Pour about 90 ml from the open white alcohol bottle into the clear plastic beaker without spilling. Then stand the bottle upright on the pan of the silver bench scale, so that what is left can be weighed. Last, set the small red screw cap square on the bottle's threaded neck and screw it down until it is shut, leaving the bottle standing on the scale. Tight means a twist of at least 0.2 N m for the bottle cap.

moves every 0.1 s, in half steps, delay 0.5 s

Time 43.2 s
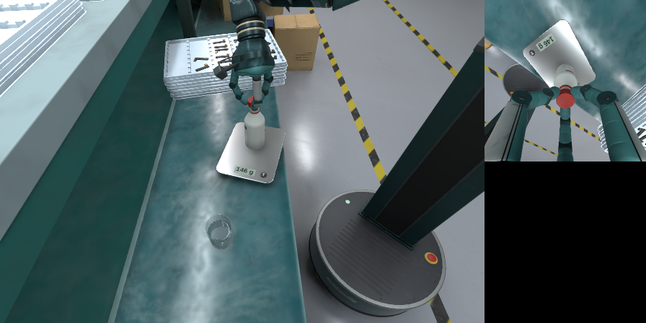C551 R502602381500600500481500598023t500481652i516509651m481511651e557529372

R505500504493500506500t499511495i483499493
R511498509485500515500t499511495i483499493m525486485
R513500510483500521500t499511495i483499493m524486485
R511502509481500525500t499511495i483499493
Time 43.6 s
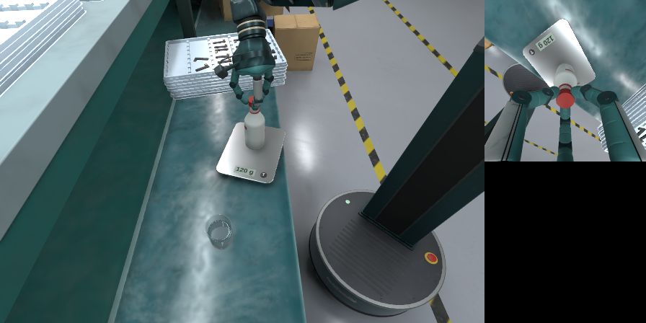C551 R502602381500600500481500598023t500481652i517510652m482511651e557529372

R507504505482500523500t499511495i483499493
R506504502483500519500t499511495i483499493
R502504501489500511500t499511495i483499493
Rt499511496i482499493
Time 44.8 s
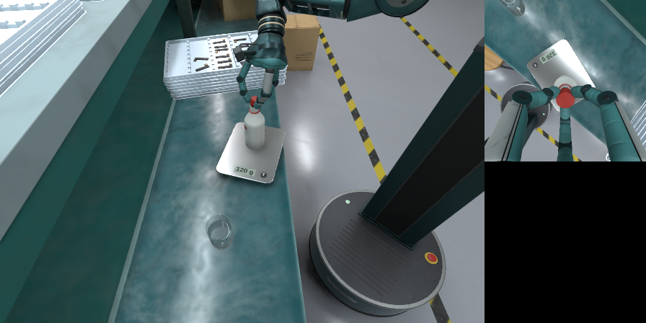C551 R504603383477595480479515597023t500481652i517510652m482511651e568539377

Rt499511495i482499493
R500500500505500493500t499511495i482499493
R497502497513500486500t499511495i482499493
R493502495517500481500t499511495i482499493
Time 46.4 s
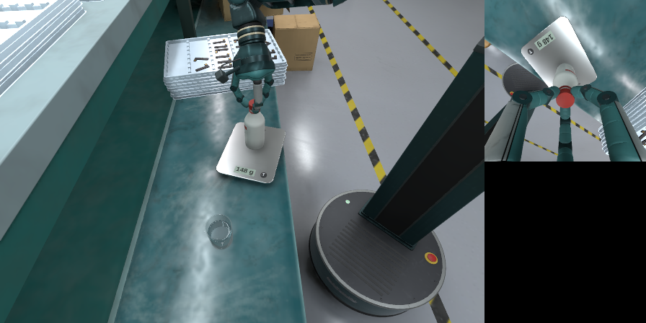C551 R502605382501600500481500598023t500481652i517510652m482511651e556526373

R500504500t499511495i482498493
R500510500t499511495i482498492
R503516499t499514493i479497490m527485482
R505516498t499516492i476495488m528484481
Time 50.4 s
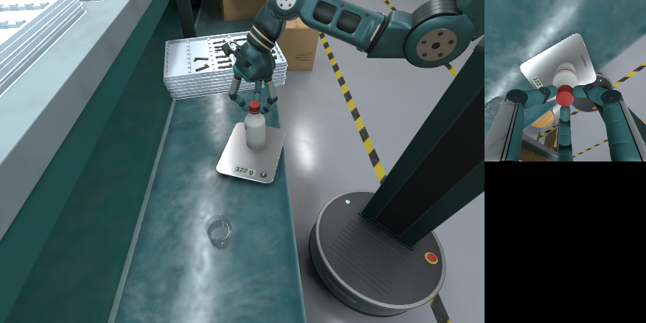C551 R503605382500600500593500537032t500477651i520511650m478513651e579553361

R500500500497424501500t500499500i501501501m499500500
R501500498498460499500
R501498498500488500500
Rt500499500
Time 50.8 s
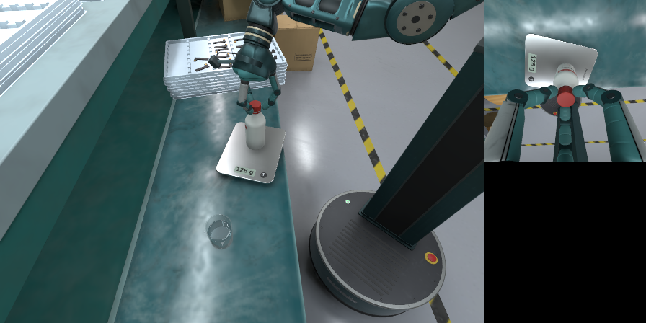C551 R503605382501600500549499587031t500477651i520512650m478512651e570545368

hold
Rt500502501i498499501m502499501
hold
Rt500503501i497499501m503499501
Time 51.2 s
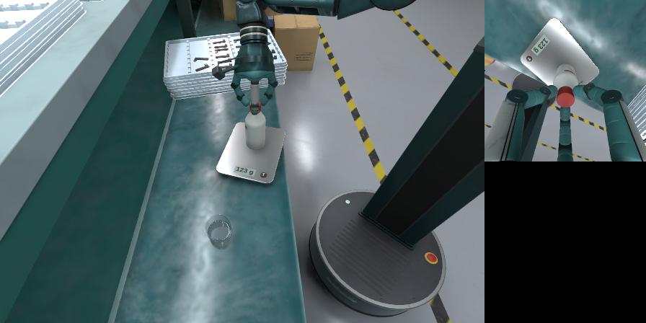C551 R503605382500600499499501600032t500476651i521512651m478513651e561533372

Rt500504500i496498500m504498500
Rt500504500i496498500m504497500
Rt500505500i499500500m500500499
Rt500505498i492495496m508495496
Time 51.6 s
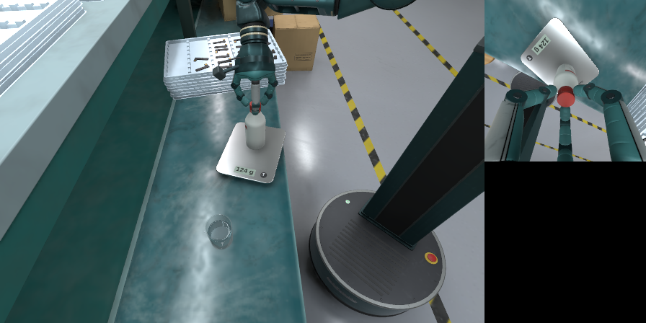C551 R503605382500600500498500600033t500476651i521512652m478513652e561534372

Rt500513493i481489489m519489489
Rt500520488i472484481m528484482
Rt500521488m528484482
Ri474485483
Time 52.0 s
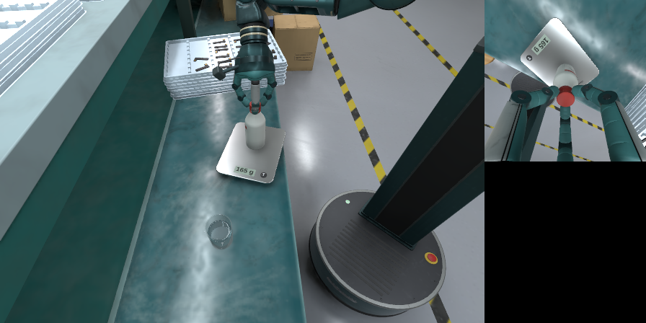C551 R503605382500600500498500600027t500480652i518511653m480512653e561534372

Rt500519490
hold
hold
hold
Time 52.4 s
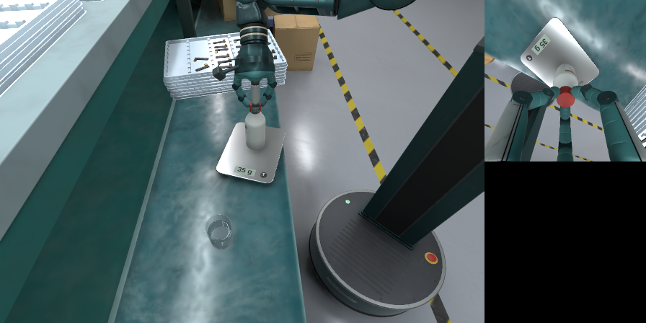C551 R503605382500600500498500600023t500482651i517510652m481511652e561534372

R500502500
R500508500
R500512500
R502516501
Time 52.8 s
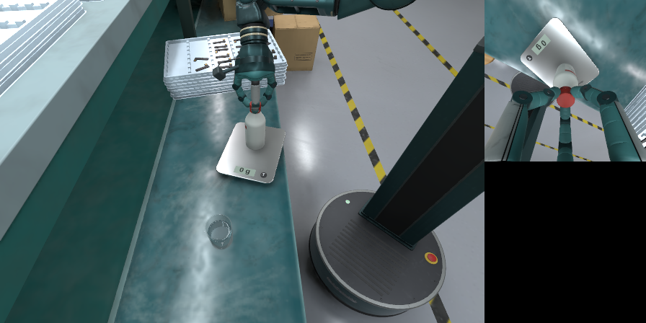C551 R503605382500600500498500600022t500483651i516509651m481511652e561534372

R502516501501514498500
R502516501501550498500i474486484m527485484
R502516501501580498500i474486484
R504516500501590498500
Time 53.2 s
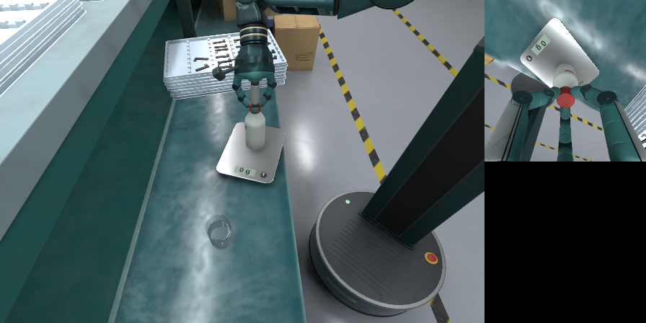C551 R502605382500600500498500600022t500482651i516509651m481511652e560533372

R504516500500592500500
R504516500500592500500
R504518500499592497500
R505518498499592497500
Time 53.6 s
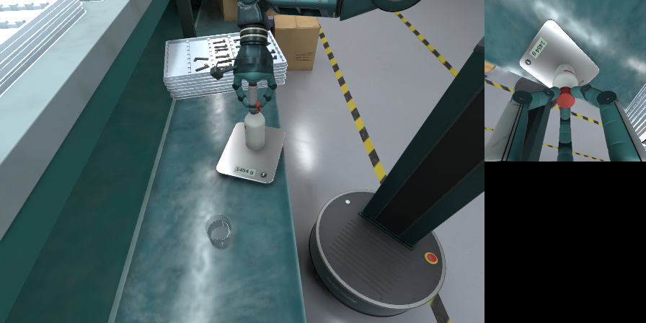C551 R502606382500600500514500599022t500482651i516509651m481511651e563536371

R505518498501592498500
R505518498501592498500
R504518495500578500500
R502518494500542500500
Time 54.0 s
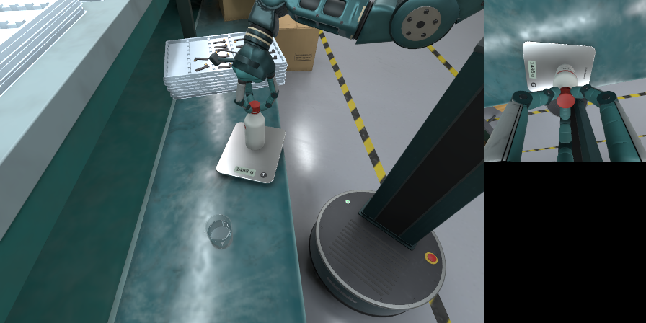C551 R502606382500600500573500568022t500482651i516509651m481511651e574549365

hold
R503518497
R503518497499502497500
hold
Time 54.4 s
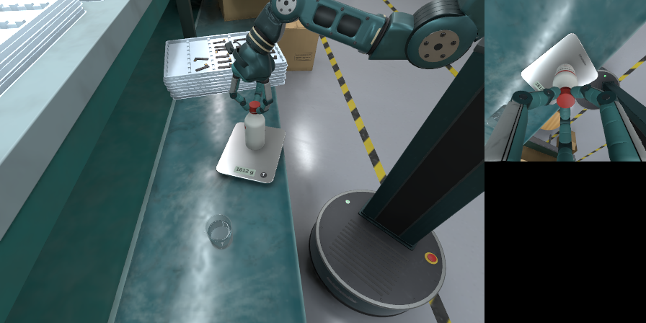C551 R502606382500600500600500506022t500482651i516509651m481511651e580554359

hold
R502506496t500512494i484490491m517490491
R503498497t500502499i497498499m503498499
R501496498t500499500i501500500m499500500
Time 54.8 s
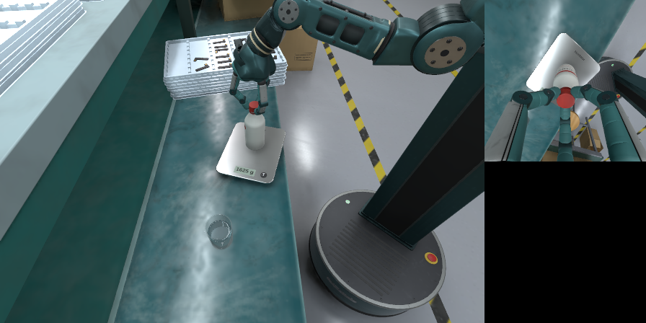C551 R502606382499600500599501488022t500483651i516509651m481511651e581555357

R501496498t500499500i501501500
Rt500499500i501501500m499501500
R501498498500492500500t500498500i501501500m499501500
R500498500500456500500t500496499i503502499m497502499
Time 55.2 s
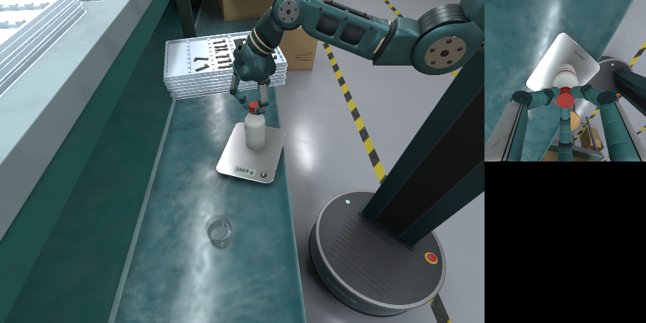C551 R503606382500600500599500487023t500482651i516509651m481511651e581555357

R501500503500416500500
R499500502500398500500t500498500i502501500m499500500
R499500502500396500500t500499500m501499500
R499500502500394500500t500498501i501501501m501499501
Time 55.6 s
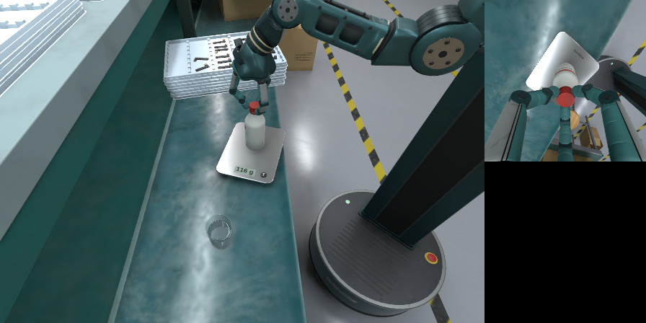C551 R503605382500600500599500487028t500480652i519511652m479512652e582556357

R499500502497394501500t500497501i502501501m500500501
R498498499497396501500
R498498499500402500500
R500498500500438500500
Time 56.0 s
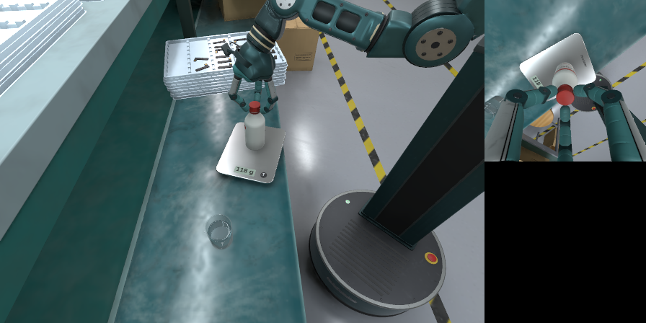C551 R503605381501600500592499539034t500476651i521512651m476514651e579553362

hold
hold
R500500500500500500500
hold
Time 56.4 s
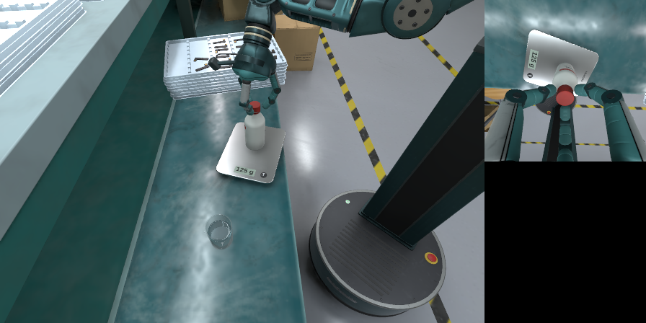C551 R503605382500600500537500593036t500474652i523513652m477513652e568543369

hold
hold
hold
Rt500504500i496497500m504497500
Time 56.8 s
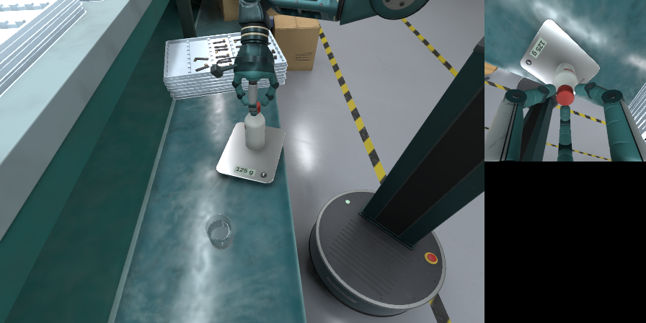C551 R503605382500600500511500599037t500473652i523513653m477513653e563537371

hold
Rt500504500i495497500m505497500
Rt500504500i495497500m505497500
Rt500504500i495497500m505497500
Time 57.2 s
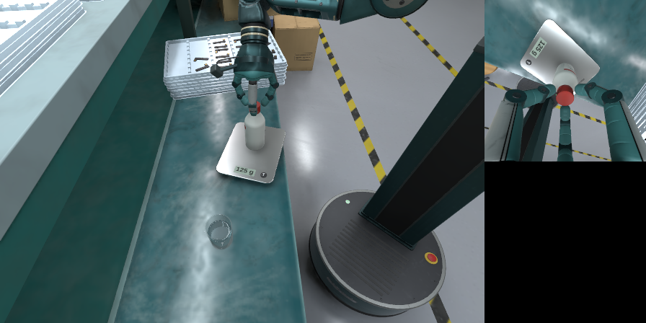C551 R503605382500600500510500599037t500473652i523513653m477513653e563537371

Rt500501500i498499499m502499499
Rt500508496i488493493m512493493
Rt500517491i478487486m522487486
Rt500522488i472484481m528484481
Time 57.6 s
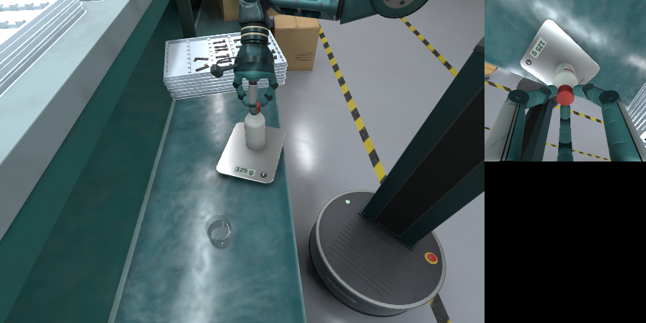C551 R503605382500600500510500599029t500477652i520511653m480511653e563537371

Ri473485482
hold
Rt500520490m526485483
hold
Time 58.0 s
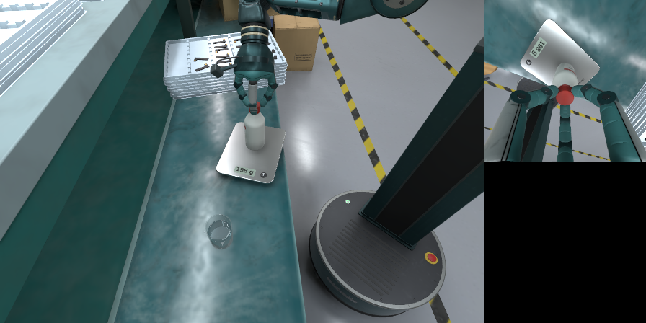C551 R503605382500600500510500599025t500478652i518510653m482510653e563537371

hold
R500502500
R500506500
R500512500
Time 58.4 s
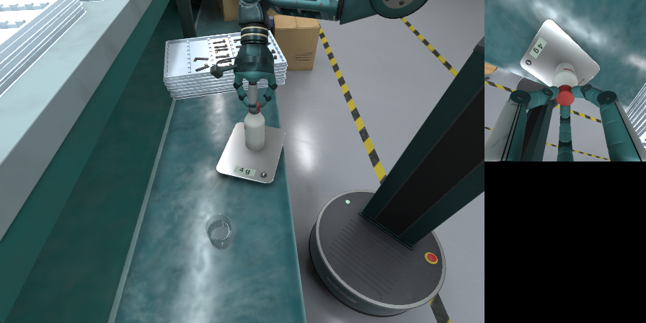C551 R503605382500600500510500599023t500480651i517510652m483510652e563537371

R503516499
R503522499
R502526501
R502532501501514498500
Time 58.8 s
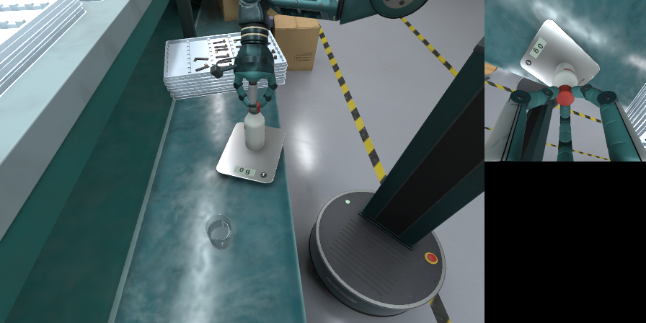C551 R503605382500600500510500599023t500480651i517510652m483510652e563537371

R502534501501538498500
R504536500499554497500
R504538500500560496500
R504540500500562496500
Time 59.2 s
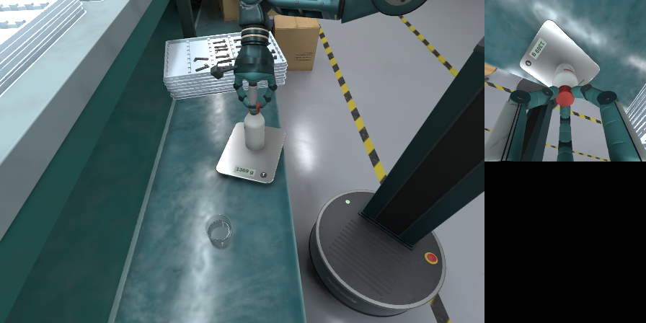C551 R502606381499600500510500599022t500480651i517510651m483510651e562535371

R504540500500562496500
R504540500500562496500
R504540500500562496500
R504542500500562496500
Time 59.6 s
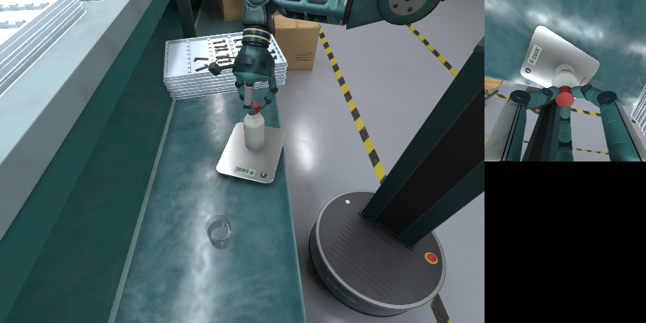C551 R502606382499600500533501594022t500480651i517510651m483510651e566540370

R504542500500560496500
R504542500500560496500
R504542500500562496500
R507542499500562494500
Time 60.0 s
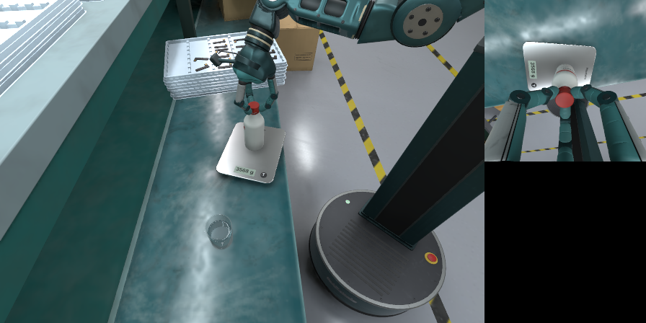C551 R502606382499600500571501570022t500480651i516509650m483510651e574548366

R509542499500562494500
R510542498498548495500
R512542498498524495500
hold
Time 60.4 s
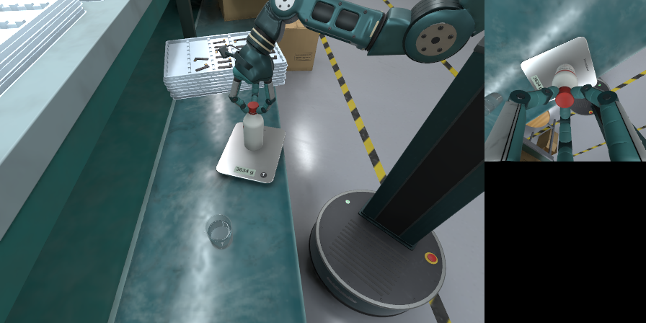C551 R502606382498600500595502532022t500480651i516509650m483510650e579553361

hold
hold
R512544497
R512546497
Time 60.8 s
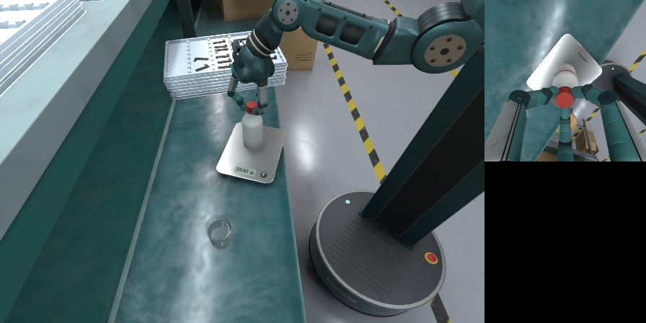C551 R501607382498600500600503491022t500480651i517510650m484509650e581555358

hold
R512546498499504493500
R512546498499508493500
R512548497497514492500
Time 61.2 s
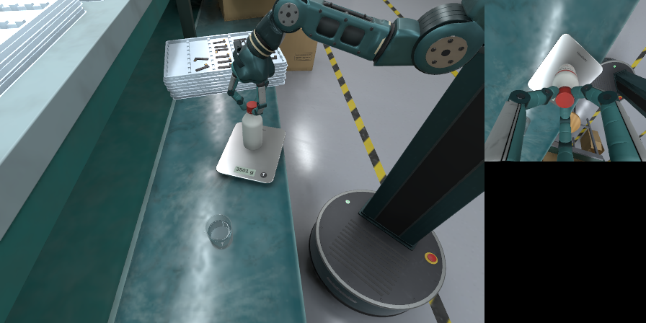C551 R501607382497600500599503489022t500480651i517510650m484509650e581555357

R512548498497518492500
hold
R513546499
R513546499497504492500
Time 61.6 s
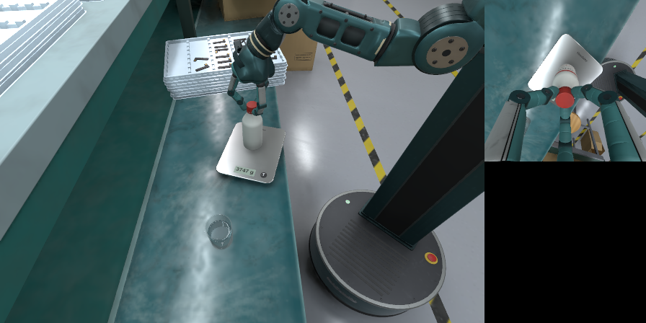C551 R501607382497600501599503488022t500480651i517510650m484509650e581555357

hold
hold
R508524501t500515493i480488489m520489489
R504506502t500505498i493496497m507496497
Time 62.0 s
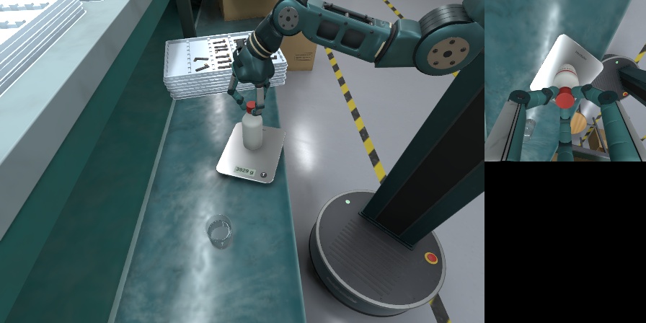C551 R501607382497600501598503480022t500480651i517510650m484509650e581555357

R499500502498500495500t500499500i499500500m499500500
R501496503t500499500i500500499
R504496502t500498500i501500500m499500500
Rt500498500i501501500m499501500
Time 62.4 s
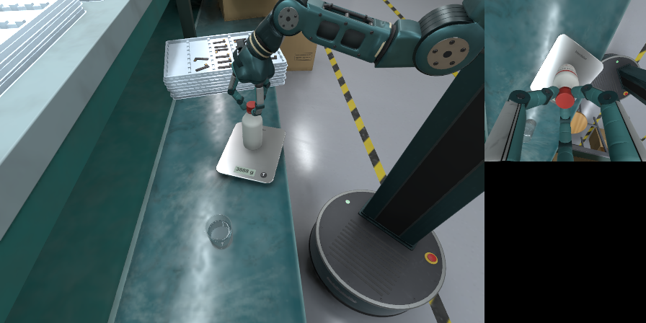C551 R501607382497600500598503479022t500480651i517510650m484509650e581555357

Rt500494500i504503500m495503500
Rt500488500i512507500m488507500
Rt500485501i514508501m486508501
Rm488507501
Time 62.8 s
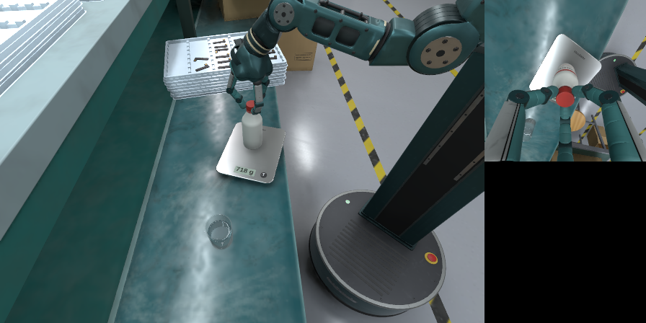C551 R501606383500600499598500479027t500478651i519511651m482511651e581555357

hold
Ri503502500
Rt500505500i496498500m504498500
R502498501t500505500i496498500m504498500
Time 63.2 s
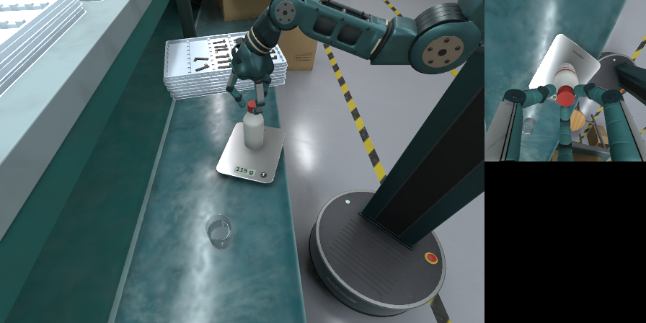C551 R501605383500600499598500479038t500471652i523513651m477513651e581555357

R501496498501484498500t500505500
R501498498501450498500t500505500i496498500m504498500
R500500500500424500500t500505500i496498500m504498500
R500500500499416502500t500505500i496498500
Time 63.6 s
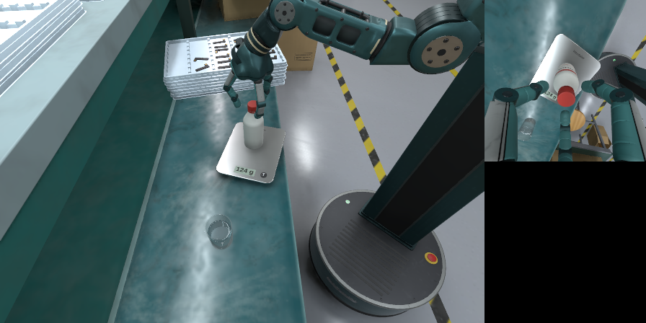C551 R501605383500600499598500479062t500461652i534520652m466520652e580555357

R497498501499434502500t500505500i496498500m504498500
R499500502499468502500t500505500i496498500m504498500
R500500500t500505500i496498500
Rt500505500i496498500m504498500
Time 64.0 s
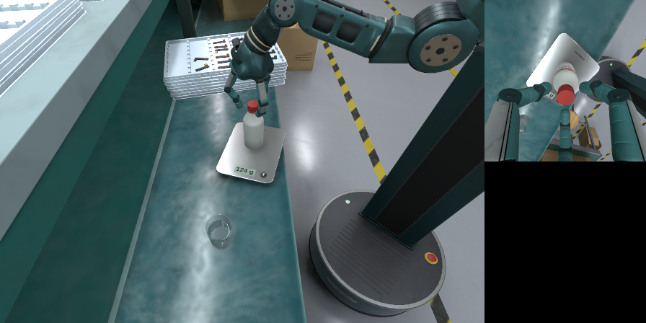C551 R502605382501600500600499496052t500467652i530517652m470517652e580554358

Rt500505500i496498500m503498500
Rt500505500i496498500m503498500
Rt500505500i496498500m504498500
Rt500505500i496498500
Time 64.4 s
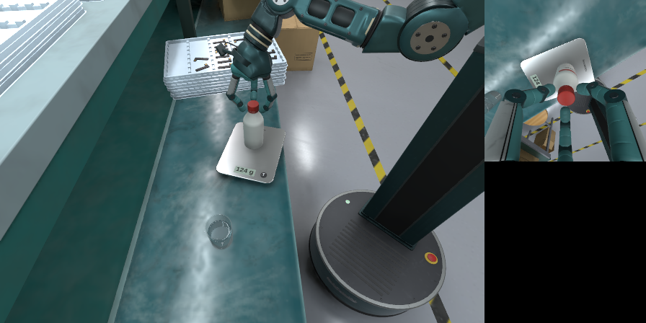C551 R501605382500600500591500540040t500473652i525515652m474515652e578552363

Rt500499500i501500500m504498500
Rt500501499i499499499m501500500
Rt500509496i489494495m510495496
Rt500518492i479488489m518489490
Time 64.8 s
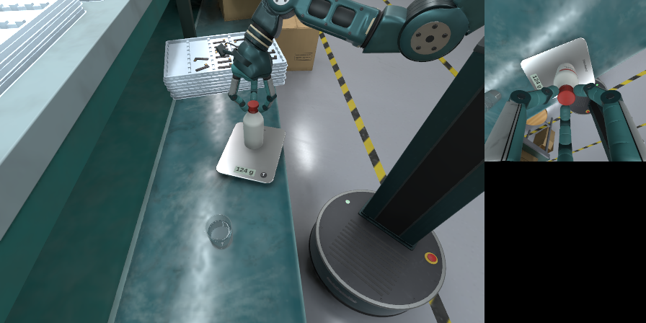C551 R502605382500600500591500541030t500479652i521512652m478513652e578552363

Rt500517492i479488489m519489489
hold
Rt500514493
R502506501501500498500
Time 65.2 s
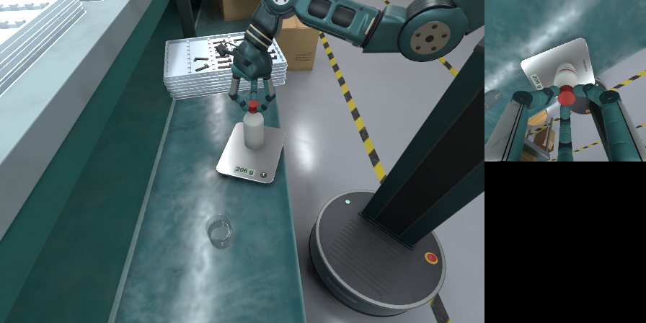C551 R501605382500600500591500540028t500480653i521512653m480511652e578552363

R504518502
R506530500502500496500t500515492i479488488m519489489
R510540502502500494500t500517491i476486486m522488487
R512548503t500519490i474485485m524486486
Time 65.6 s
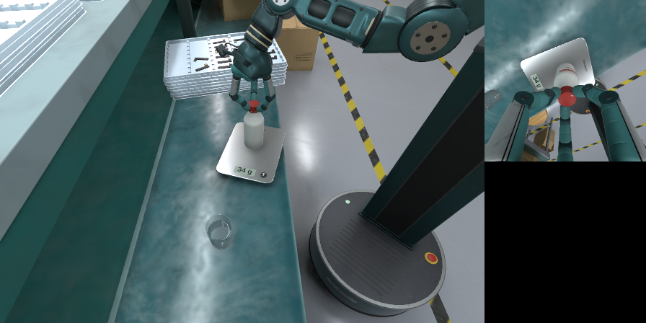C551 R501605382500600500591500540023t500484652i519511652m482511652e578552363

R513554501500498494500t500520489i474485484m525485485
R513556501499504491500
R511546500499516493500
R512538498500526496500
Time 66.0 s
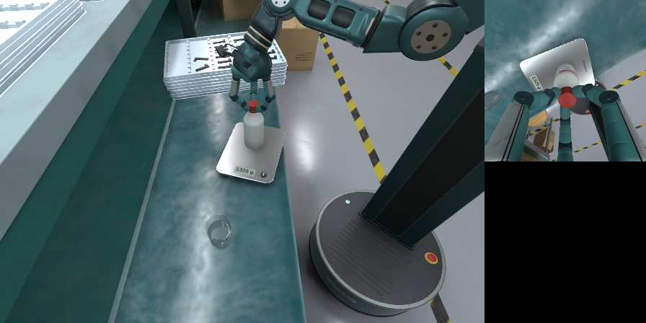C551 R501606382500600500592500540023t500484651i519511651m482511651e577551363

R513538495499532497500
R511538494497536497500
R511538494497538497500
R510538491497538497500
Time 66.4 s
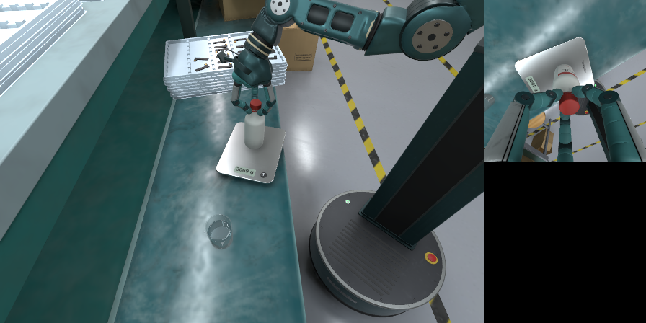C551 R502609383502600502592498539020t500487649i518510651m481511650e577551363

R510536491497538497500
R511536489497530497500
R509536489497516497500
hold
